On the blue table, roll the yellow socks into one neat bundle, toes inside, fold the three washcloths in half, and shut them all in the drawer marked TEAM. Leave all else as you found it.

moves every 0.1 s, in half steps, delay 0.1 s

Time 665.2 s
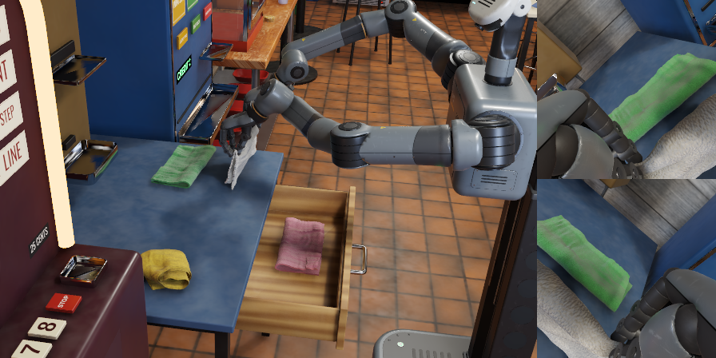C529 R492704711495600501401495513001t517535625i524552625m506552625r487547621e598623725 L481703666494600502595506470000t517464624i524448625m506448624r487452621e547655575

R514476459500496502500 L520478458500496500500
R513482457 L519484456500496500500
R514492459500496500500 L520494458
R514498461 L520500460500498500500
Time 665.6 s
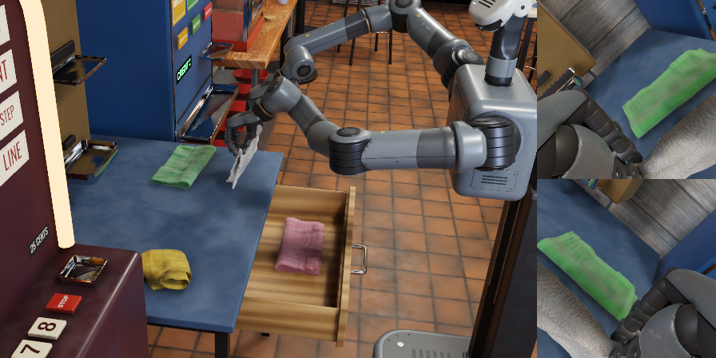C529 R495699701493600501401493510001t517535625i524552625m506552625r487547621e600618725 L485698656493600502596507472000t517464624i524448625m506448624r487452621e545654561

R516500461500498500500 L522502460
R518500461500498502500 L522500460500498500500
R520498460500496502500 L524500460500496500500
R520498460 L524500460
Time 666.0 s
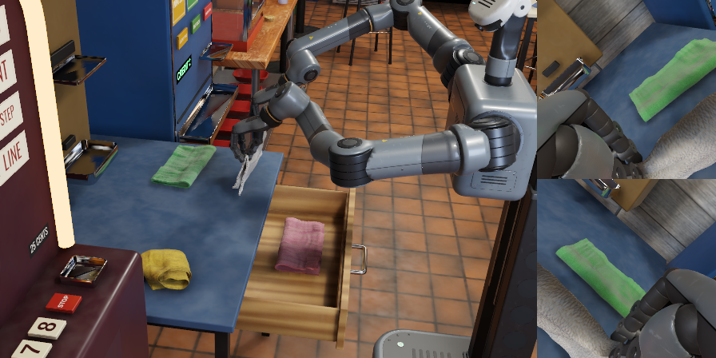C529 R499699693492600501401492508001t517535625i524552625m506552625r487547621e600616724 L490698647492600502596508474000t517464624i524448625m506448624r487452621e545655551

R520500460500498500500e499486494 L526502459500498500500e505498455
R522500458500498500500e499486494 L526500459500498500500
R522500460500498500500e499490496 L526500459
R522498460500498500500e499492496 L526500461500498500500
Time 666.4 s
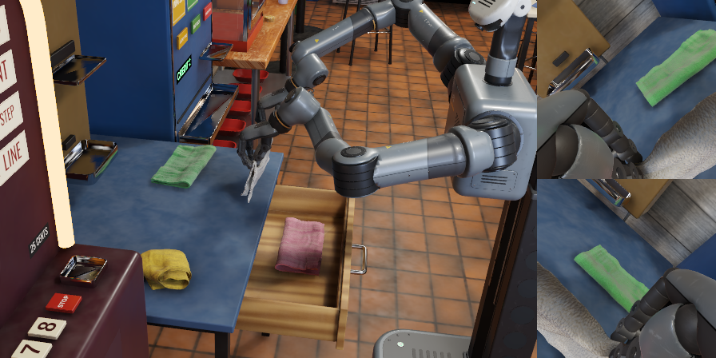C529 R503699684492600501401492507001t517535625i524552625m506552625r487547621e600614723 L496699638492600502597509476000t517464624i524448625m506448624r487452621e546655541

R522500462500496500500e499492496 L527500463500496500500
R523502464 L527502463
R525506464500498502500 L527506463498498500500
R525510464500498502500 L529512463500498502500
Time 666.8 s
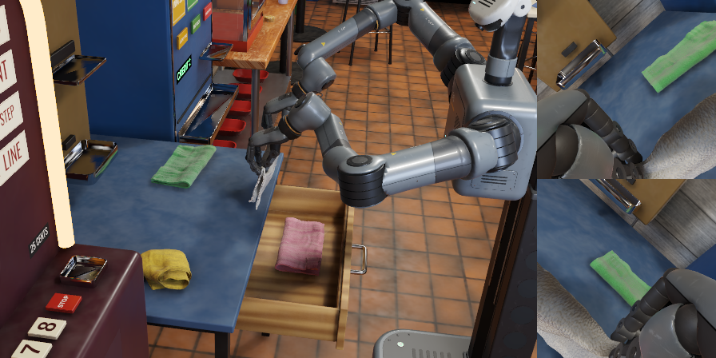C529 R508699677491600501400491505001t517535624i524552625m506552625r487547621e600613723 L500699631491600502597509477000t517463624i524448625m506448624r487452621e548656535

R527514463500498502500 L531516465500498502500
R527520463500498502500 L533522464
R525526466500496502500 L531526467500498502500
R524528470 L528530469
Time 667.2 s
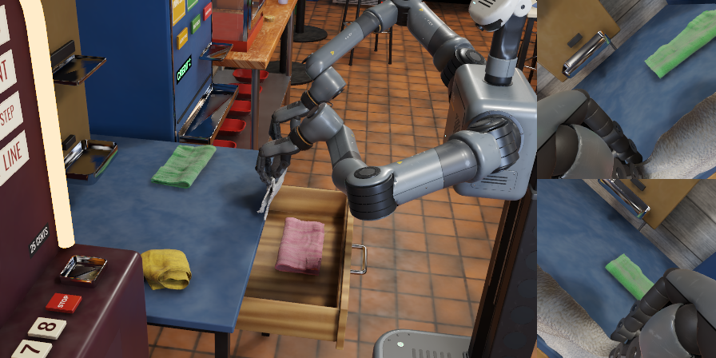C529 R514704668489599501401489503001t517535624i524552626m506552625r487547621e598613722 L508703622489599503597511479000t517463624i524448625m506448624r487452621e553659524

R519530477500498502500 L522530474500498502500
R515532481498498502500 L517532481498498502500
R512534484 L512534486e508508489
R508536489500500502500 L508536489
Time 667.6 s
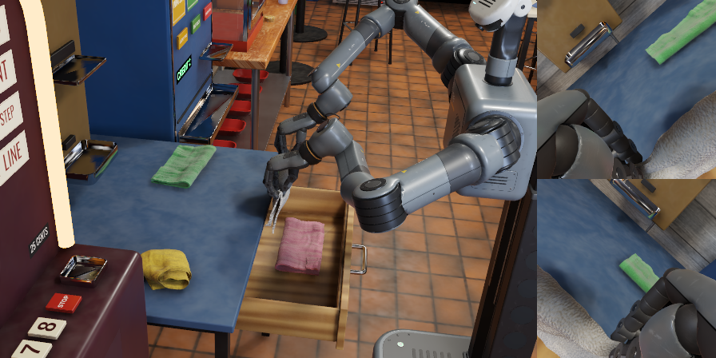C529 R517711664488599500401488501000t517535624i524552626m506552625r487547621e594616721 L512710618488599502597513480000t517463624i524448625m506448624r487452621e556661520

R507540491 L506542489
R507544491500500502500 L506546489
R505544493 L505544491500500502500
R503540495 L503540495
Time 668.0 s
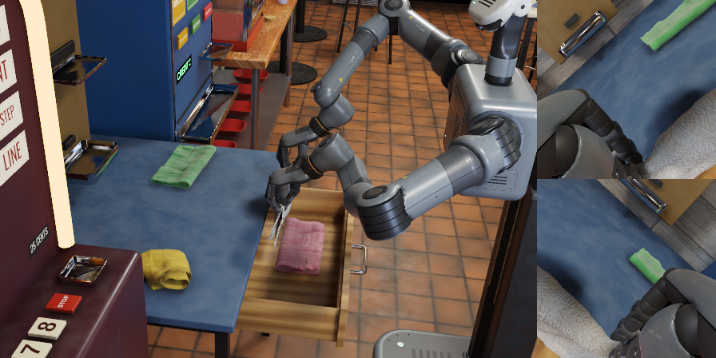C529 R519719662487599500401487502000t517535624i524552626m506552625r487547621e591619720 L513718616488599502597513481000t517463624i524448625m506448624r487452621e557664519

R500532498500500502500 L504534497
R500524498 L502524500
R502512500 L500512500e498500502
R502504500 L500504500
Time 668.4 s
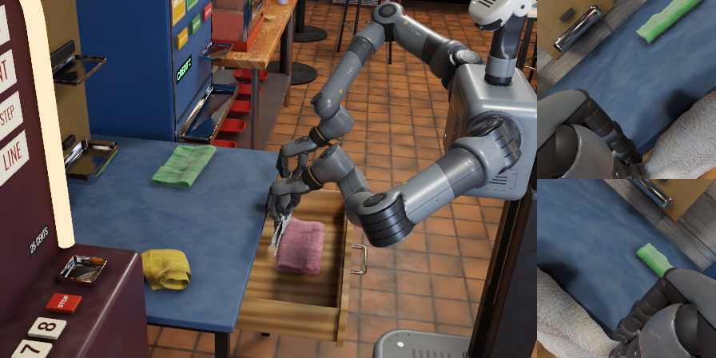C529 R519725662486599500401486502000t517535624i524552626m506552625r487547621e587624719 L513725615487599503597513481000t517463624i524448625m506448624r487452621e559668519

hold
hold
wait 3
R500502502e497496496 L502502500
R502508502 L502508500
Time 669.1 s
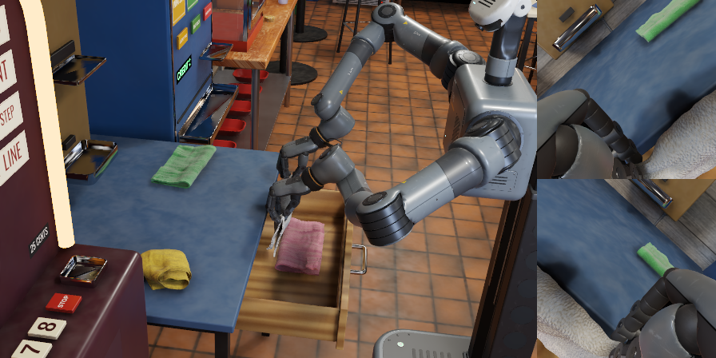C529 R519726662486599500401486502000t517535624i524552626m506552625r487547621e587624719 L513725615487599503597514481000t517463624i524448625m506448624r487452621e559668519

R504512499 L502514500
R504516499 L504516499
R506518499 L508516499
R508518499 L510518498
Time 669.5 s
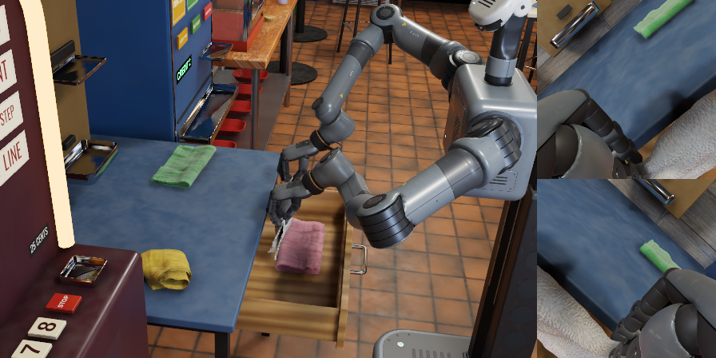C529 R520729662486599500401486502000t517535624i524552626m506552625r487547621e586626719 L514728615487599503597514481000t517463624i524448625m506448624r487452621e559670519

R512518498 L512520498
R514520498 L512520498
R514518498 L514518498
R514516498500500498500 L516516497
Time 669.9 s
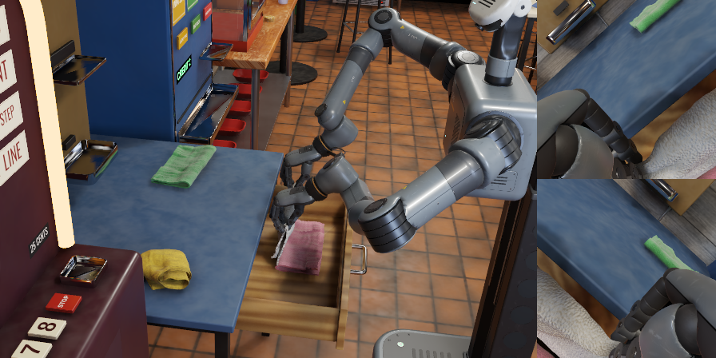C529 R522733661486599500401486502000t517535624i524552626m506552625r487547621e585629719 L516733615487599503597514481000t517463624i524448625m506448624r487452621e560672519

R516514497 L516514499500500498500
R518514499499500496500 L518514499499500496500
R518514499 L518514497499500496500
R518514497501500496500 L518514497499500496500e502500500
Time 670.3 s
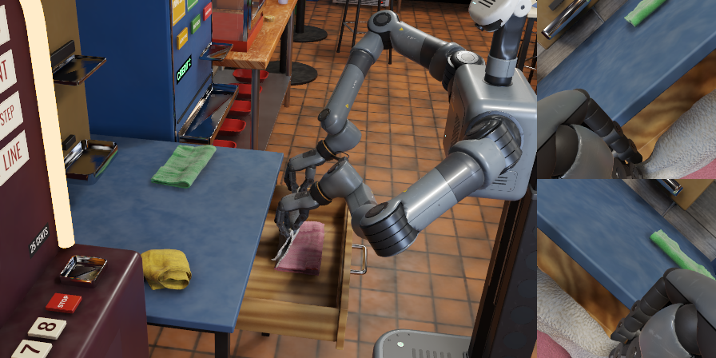C529 R526736661489599500401489502000t517535624i524552626m506552625r487547621e585630719 L520736614489599503597512481000t517463624i524448625m506448624r487452621e562674519

R516514497501500496500 L518514497499500496500e500498500
R516514497499500496500 L516514497499500496500
R516516499499500496500 L516516497499500496500
R516516499499500496500 L516516497499500494500
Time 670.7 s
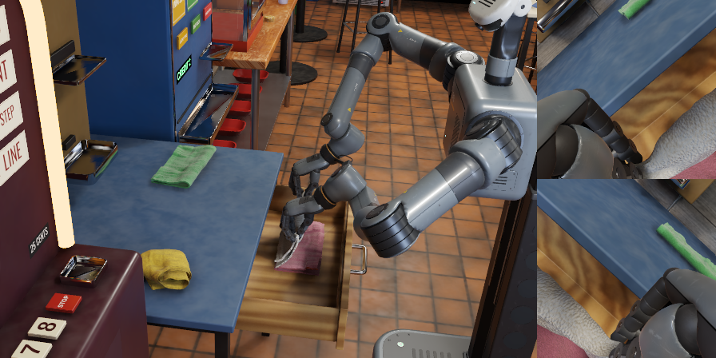C529 R530740660492600500400492502000t517535624i524552626m506552625r487547621e585632719 L524739614492600502598509481000t517463624i524448625m506448624r487452621e562674519

R516516497501500494500 L516516497
R514516498 L514516498497500496500
R512516498499500496500 L514516498497500494500
R512516498499498494500 L512518498499500494500
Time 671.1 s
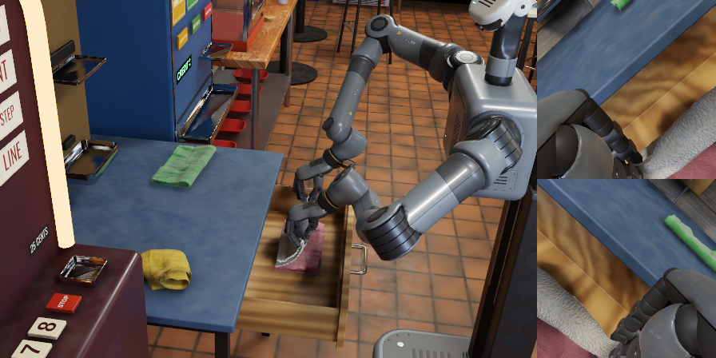C529 R533743660495600500400495502000t517535624i524552625m506552625r487547621e584633719 L527742613495600501598505481000t517463624i524448625m506448624r487452621e563676519

R512518500499500492500 L512518498499500494500
R512518498501500494500 L512518498499500494500
R510518498501500494500 L510518498499500494500
R508516499 L508516501499500496500
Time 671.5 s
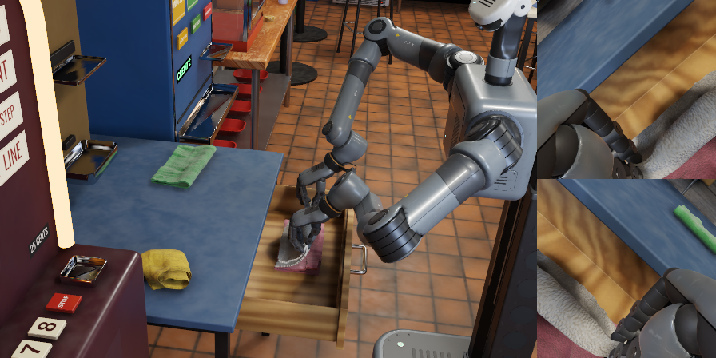C529 R535747660500600500400500502000t517535625i524552625m506552625r487547621e583635718 L530747613500600500598500481000t517464624i524448625m506448624r487452621e563678519

R506512499499500496500 L506512501499500496500
R504508499 L504508499
R502504500
hold
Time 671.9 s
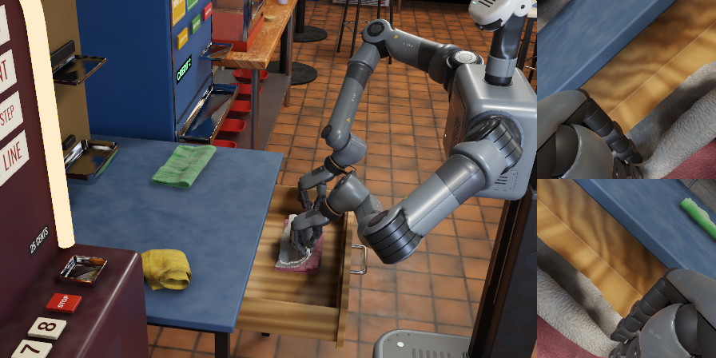C529 R536749660502600500400502502000t517535625i524552625m506552625r487547621e582636717 L531749613502600500598498481000t517464624i524448625m506448624r487452621e564678519

hold
R502502500500500498500 L502502500500500498500
R504506499499500496500 L504506499499500496500
R506510499501500494500 L506510499499500494500
R506514501501500492500 L506514499499500492500
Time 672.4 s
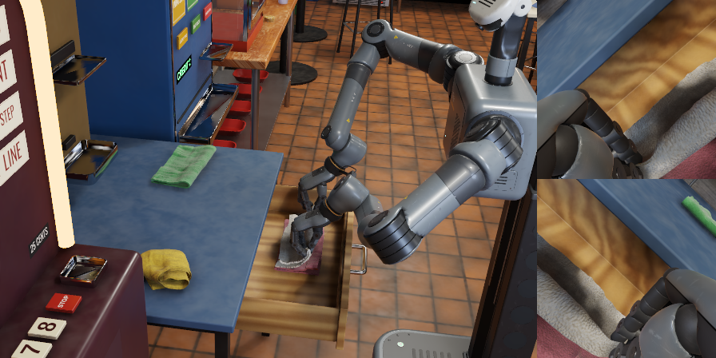C529 R537750659504600500400504502000t517535625i524552625m506552625r487547621e581636717 L531749613503600500598496481000t517464624i524448625m506448624r487452621e564679520

R506516499499500492500 L506516499499500492500
R508518499499500492500 L508518499499500492500e495498505
R508518499500500490500e488502488 L508518499498500490500
R506518499500500490500e486498486 L506518499498500490500
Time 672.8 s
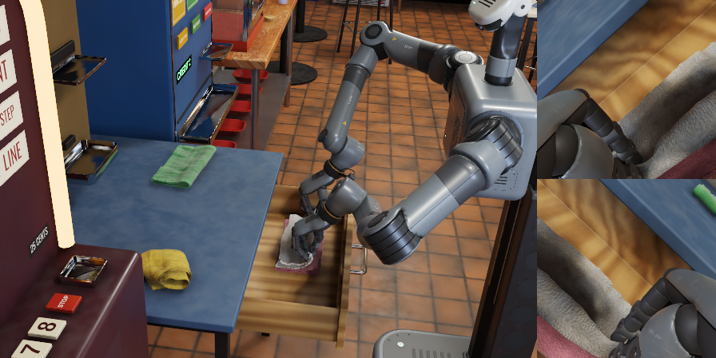C529 R539754659510600500401510502000t517535625i524552625m506552625r487547621e579638715 L533753613510600498598490480000t517464624i524448625m506448624r487452621e563679520

R506516499501498492500 L504516499499500492500
R504516499499500492500 L506516499499500492500
R504514499499500494500 L504512499497500494500
R502508502499500496500 L502508500497500496500
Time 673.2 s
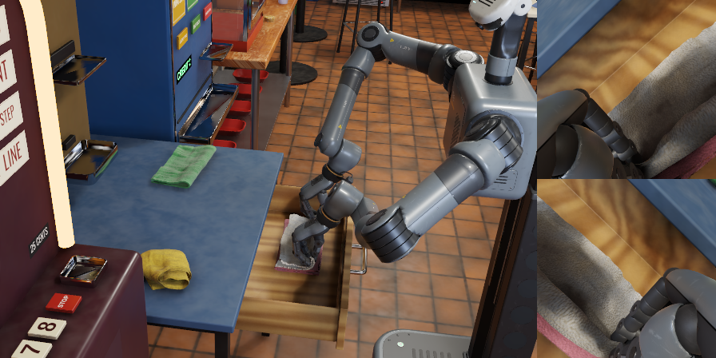C529 R540757659516599499401516502000t517535625i524552625m506552625r487547621e577638713 L534757613516599497597484481000t517464624i524448625m506448624r487452621e563679522

R502504502
hold
L500500498
hold
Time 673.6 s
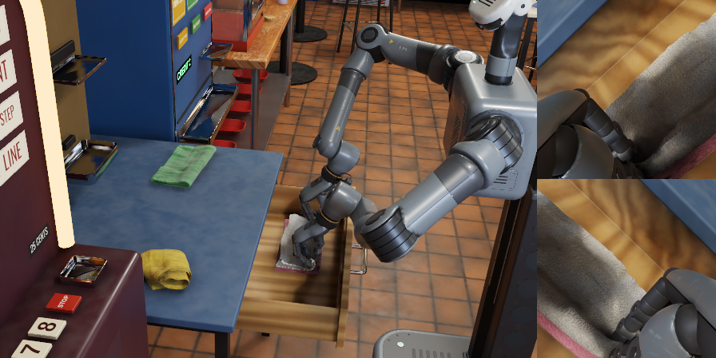C529 R540758659517598499402517502000t517535625i524552625m506552625r487547621e577638713 L535757613517598496597483481000t517464624i524448625m506449624r487452621e563679522

hold
hold
R502502500502500498500t504533485i498481491m500492495r500502501 L504502499500500498500t504468485i498519491m500507496r500498500
R504504499501500496500t501515493i500497497m500504498r499508501 L506504499499500496500t502487494i500500499m500495499r499492500
R506504499t500493499i501515500m500518501r498519501 L506504499t500510500i501486501m500482501r498480502
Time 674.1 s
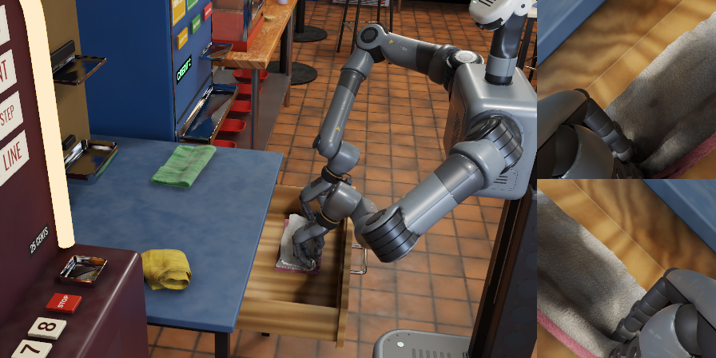C529 R541759659519598500402519502001t517536624i524553626m506553625r487550621e577639712 L535758612518598496596481481000t517463624i524447625m506447624r487450621e563679522

R508502499t500484499i502520499m500522500r498521500 L506504499t500518500i502484499m500479501r498477501
R508502499500500498500t500480500i502520499m500519500r499515500 L508502499500500498500t500520500i502479498m500481500r499484500
R506500499499500496500t500486500m500509499r499509499 L506500501499500496500t500513500i502482498m500488500r499492499
R506498499t500495500i500504500m500502500r499506499 L506500499t500504500i501485498m500492500r500496499
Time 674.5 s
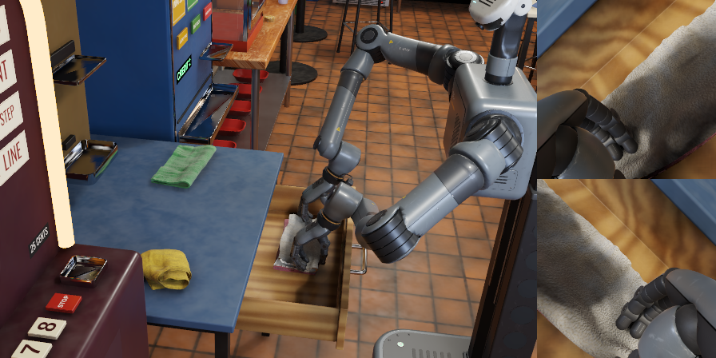C529 R542759659520598500402520502036t517521623i526572624m506574624r485569622e577639713 L537758612520598496596480481035t517480624i526430624m506427624r485429622e563680522

R506498499t500500501 L506498499
R506498499500500498500t500501500 L506498499500498498500t500499500r500498500
R504496499499500496500 L504496499499498496500t500499500i500498501m500500501r500499500
R504494499t500501500 L504494499i500500501m500501501
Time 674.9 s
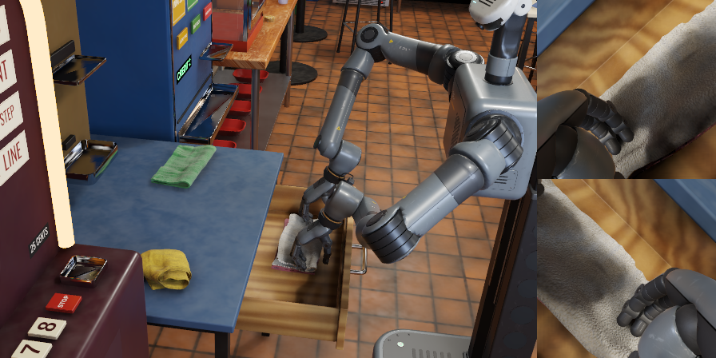C529 R544758659522597499403522502039t517519623i526574625m506575625r485574621e577638713 L538758612522598496596478481045t517481624i527419623m506421624r485426621e563679522

R502490500 L502492500i500502502m500503501
R502486500 L502488500i500504501m500503500
R500482500 L500482500i499506501m500503500
R500476500 L498474500
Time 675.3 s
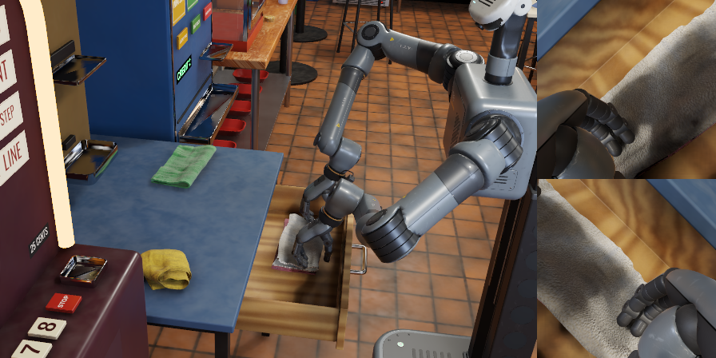C529 R544756659523597499403523502038t517519624i526574625m506574625r485574621e578636713 L538756612522597496596478481042t517481624i526421624m506424625r485426621e563679521

R498470500 L496468503m500502500
R496462501500500502500 L494462503500500502500i500502500
R494456501501500504500 L492456501501500504500i500501500
R488450502501500506500 L488450502501500506500
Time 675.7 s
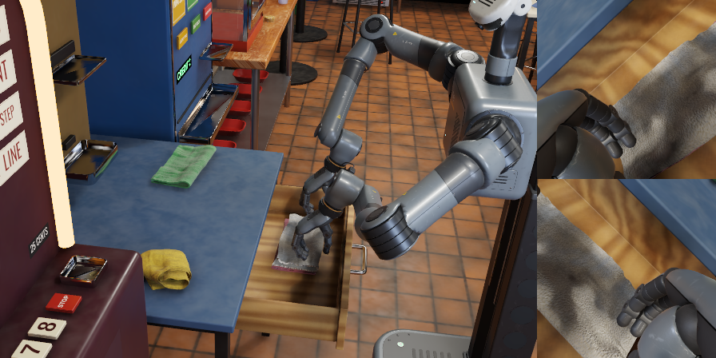C529 R543749659521598499402521502038t517520624i526574625m506574625r485574621e580632714 L537748612521598496596479481038t517481624i526426625m506426625r485426621e562676520

R484446503501500508500 L484446503501500508500e489474494
R480444501499500508500 L480442503501500508500e487470494
R476442502499500508500 L476442504501500508500
R470444505499500508500e519466503 L472444504502500510500
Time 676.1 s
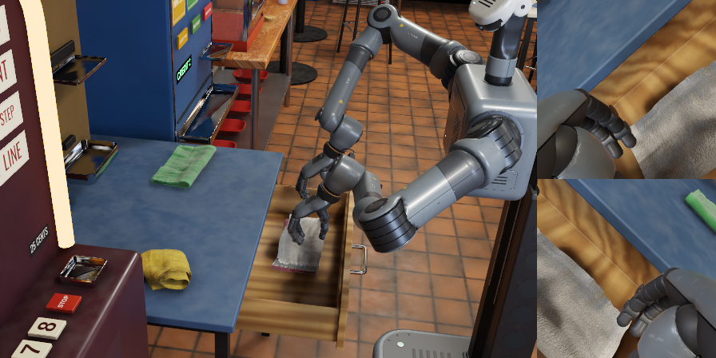C529 R539735659515599500401515502038t517520624i526574625m506574625r485574621e585623717 L533735613515599497597485481038t517481624i526426625m506426625r485426621e560670518

R468448505502500510500 L466446503502500510500
R466452503501500508500 L466452503503500506500
R466458503 L466458505503500504500
R470466505499500504500 L470468505501500504500
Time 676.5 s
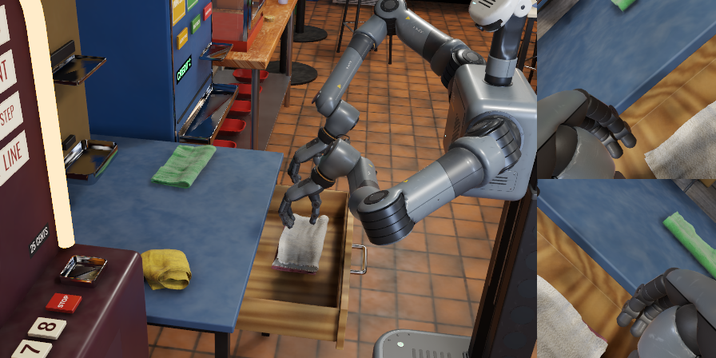C529 R532726660510600500400510502038t517520624i526574625m506574625r485574621e588619718 L526726613510600499598490481038t517481624i526426625m506426625r485426621e559666518

R474474504 L472472504501500506500
R478482503501500504500 L478482503
R484488501 L484488501
R492494499
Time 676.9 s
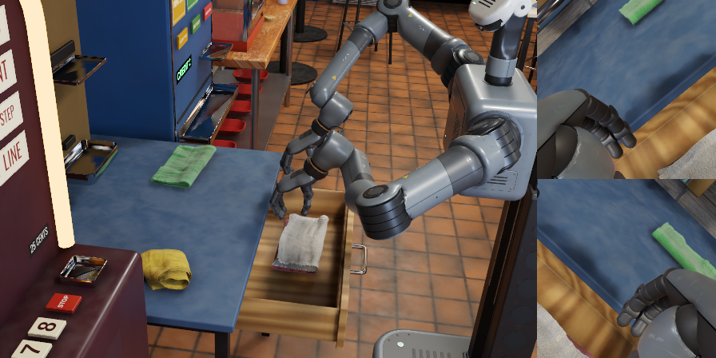C529 R526721661507600500400507502038t517520624i526574625m506574625r485574621e589616717 L520720614507600499598493481038t517481624i526426625m506426625r485426621e557664519

R498498500 L498498500
hold
hold
L500500498 B501500499
R500500498 B508500496
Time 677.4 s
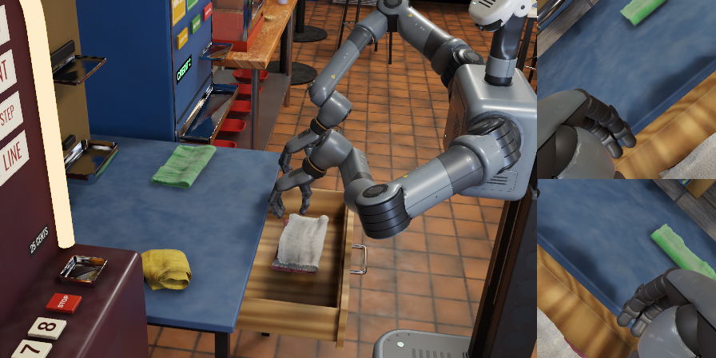C529 R526721661507600500400507502038t517520624i526574625m506574625r485574621e589616717 L520720614507600499598493481038t517481624i526426625m506426625r485426621e557664519

L500500500 B522500489
B536499482
B548499476
R495506505 B555499474
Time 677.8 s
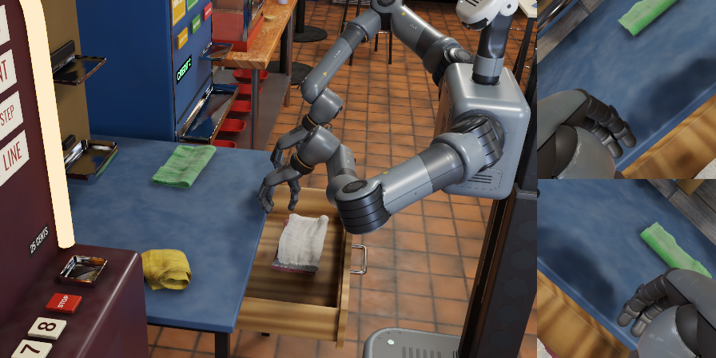C529 R515720668507600500400507507038t517520624i526574625m506574625r485574621e580616722 L507720622507600499597493476038t517481624i526426625m506426625r485426621e539664525

B557499474
B554499474
B547499477
B535499483
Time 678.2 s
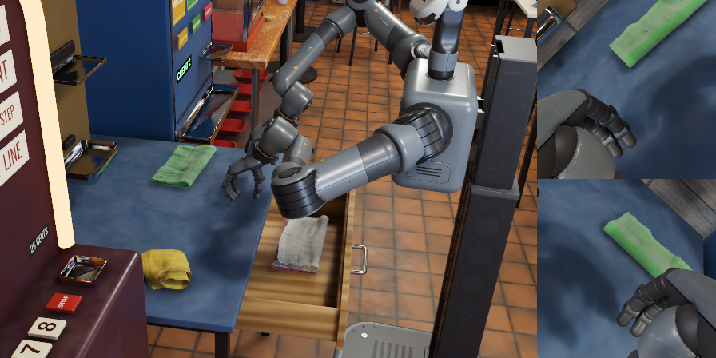C529 R497721683507600499401507514038t517520624i526574625m506574625r485574621e566616731 L485720637507600498595493469038t517481624i526426625m506426625r485426621e510664538

B521499490
hold
R505494495
hold
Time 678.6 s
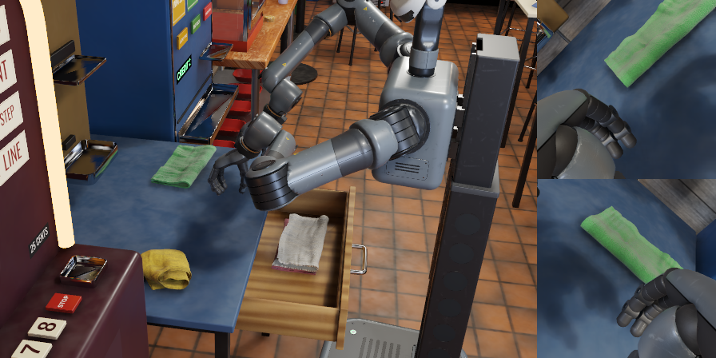C529 R493721686507600499402507516038t517520624i526574625m506574625r485574621e563616733 L480720641507600498594493467038t517481624i526426625m506426625r485426621e503664541

hold
hold
hold
hold
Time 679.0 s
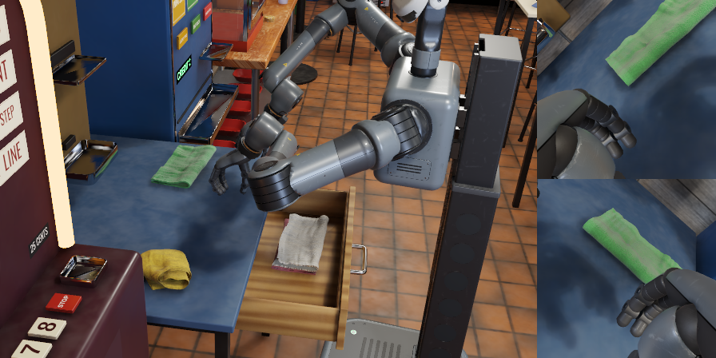C529 R493721686507600499402507516038t517520624i526574625m506574625r485574621e563616733 L481720640507600498594493467038t517481624i526426625m506426625r485426621e504664541

hold
hold
hold
R489500508 L489500508 B500500500
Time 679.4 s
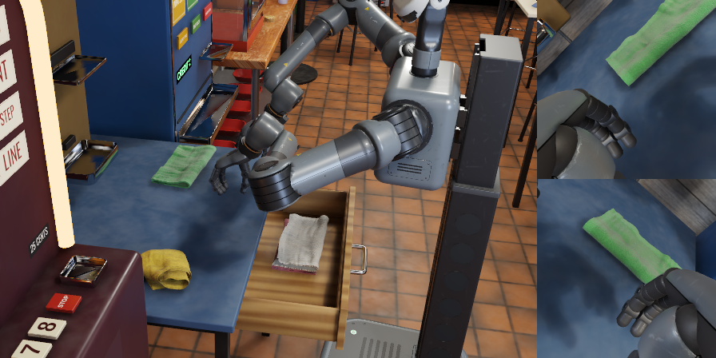C529 R493721686507600499401507516038t517520624i526574625m506574625r485574621e563616733 L481720640507600498594493467038t517481624i526426625m506426625r485426621e504664541

R479500518500500502500 L480500515500500502500
R466502528 L468502525
R455502536500498502500 L457502533501498504500
R446502543501498504500 L448502541
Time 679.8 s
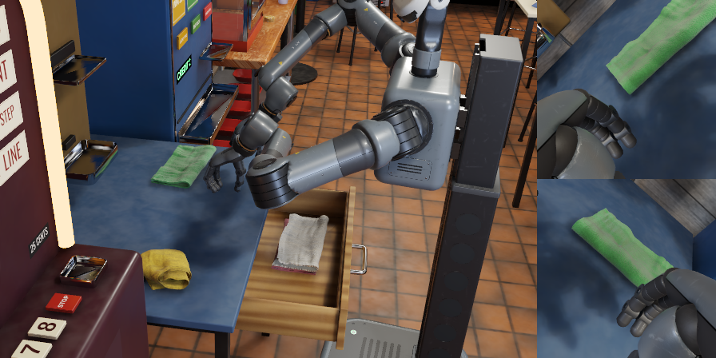C529 R486721691506600499401506515038t517520624i526574625m506574625r485574621e562617733 L474720645505600498594494468038t517481624i526426625m506426625r485426621e502665546

R442500546501498506500 L444502543503498504500
R441500548 L442500546503498506500e487498549
R439502548501498504500 L442500544501498506500e488496553
R439502548501498506500 L442500544501498506500e490498554
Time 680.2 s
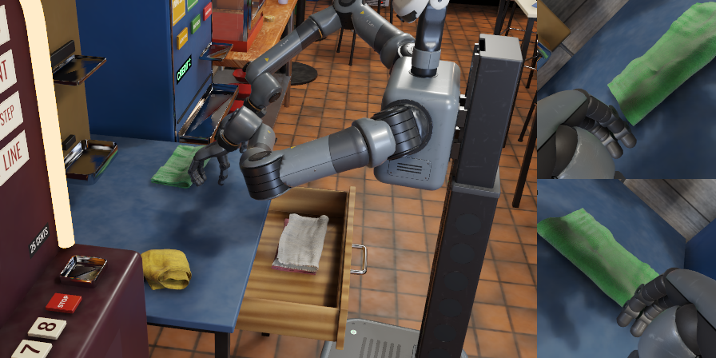C529 R473721701503600500401503514038t517520624i526574625m506574625r485574621e559621732 L461721655503600499595497469038t517481624i526426625m506426625r485426621e499665557

R440502546 L444502543503498506500e494500552
R444500543499500504500 L448502541503500506500
R451500538499498506500 L453500536501500506500
R464500530 L464502526501498504500
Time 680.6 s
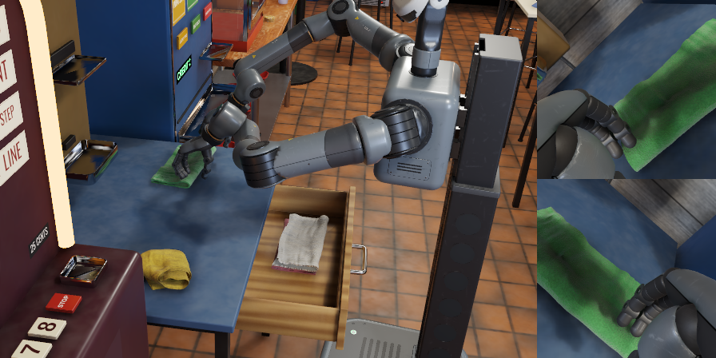C529 R460722711500600500401500513038t517520624i526574625m506574625r485574621e556626731 L450722664499600500595500470038t517481624i526426625m506426625r485426621e499665568

R473500521 L475500518
R485500510 L487498510
L496498503
hold
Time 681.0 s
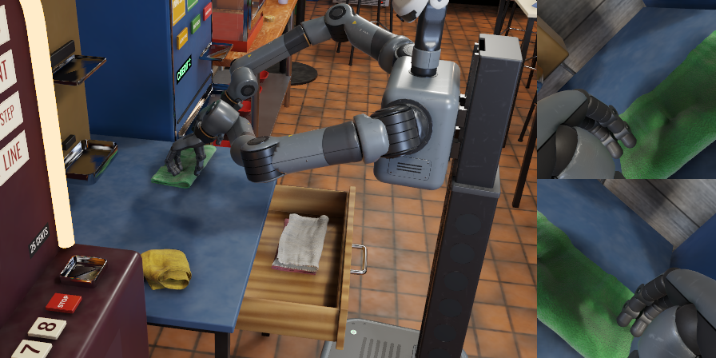C529 R456722714499600500401499513038t517520624i526574625m506574625r485574621e555629731 L447722667499600500596501470038t517481624i526426625m506426625r485426621e499665572

L500500498500500502500
hold
hold
R500504500 L502506500
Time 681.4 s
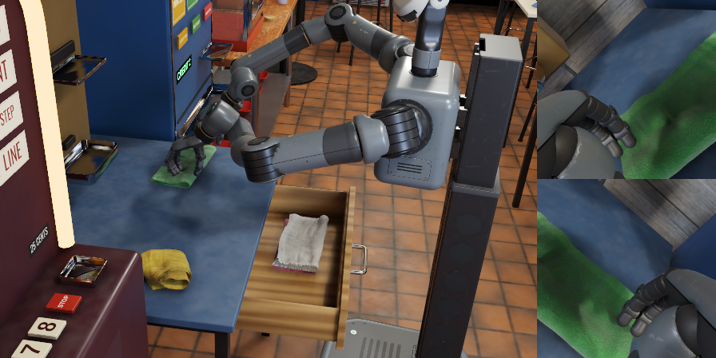C529 R457722713499600500401499513038t517520624i526574625m506574625r485574621e555629731 L446722667498600500595502470038t517481624i526426625m506426625r485426621e499665572

R502510500500500502500 L502510500
R502518500 L500516500
R502524500 L500520500500500502500
R500526500500500502500 L500524500
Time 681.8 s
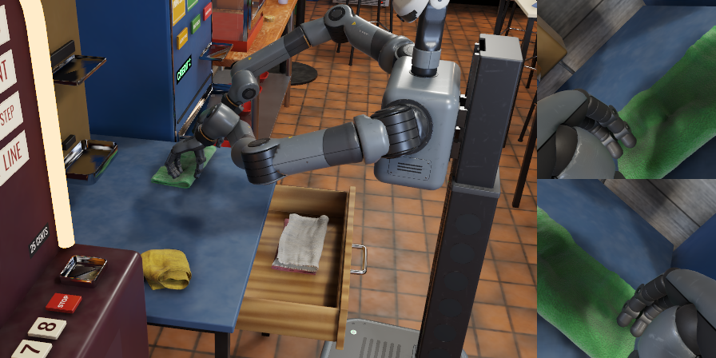C529 R457725713498600500401498513038t517520624i526574625m506574625r485574621e554630731 L446724667498600500596502470038t517481624i526426625m506426625r485426621e499666572

R500524498 L502524500
R500518500 L502518500500500502500
R502514500 L502512500
R502508500 L500506500
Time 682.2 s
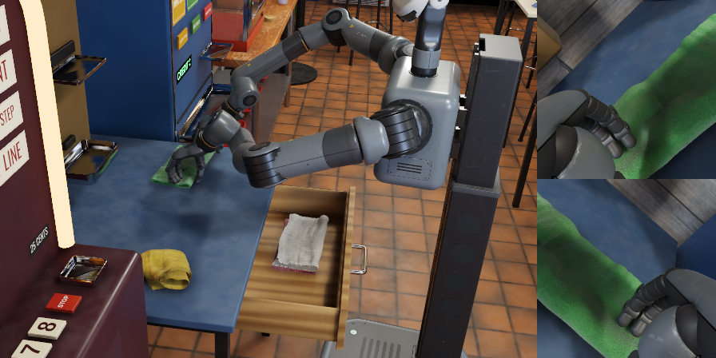C529 R457730713497600500401497513038t517520624i526574625m506574625r485574621e552632730 L447729667496600501596504471038t517481624i526426625m506426625r485426621e500669573

hold
hold
R500502500 L500502500
L500504500
R500502500 Lm500499499
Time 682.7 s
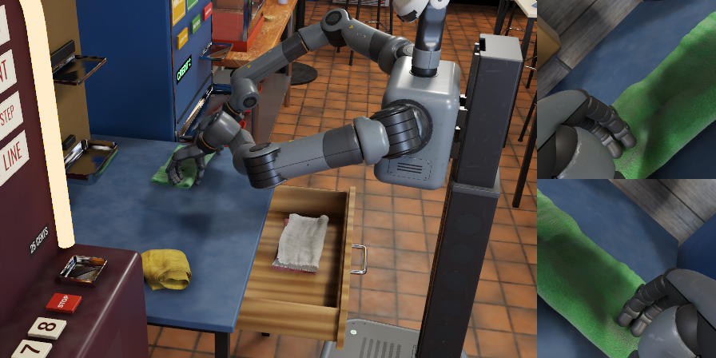C529 R457730713497600500401497513038t517520624i526574625m506574625r485574621e552633730 L447730667496600501596504471038t517481624i526426625m506426625r485426621e500669573

hold
hold
R500502500 L500504500
R500504500
Rm500499500 L500504498
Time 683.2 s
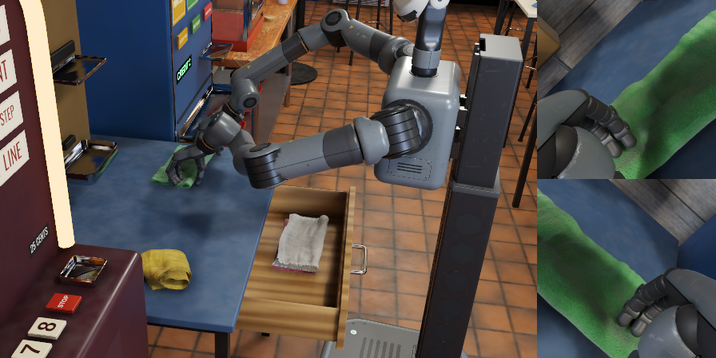C529 R457731713497600500401497513038t517520624i526574625m506574625r485574621e552633730 L447730667496600501596504471038t517481624i526426625m506426624r485426621e500669573

Lm500500501
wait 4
R500504500
Lm500499501
hold
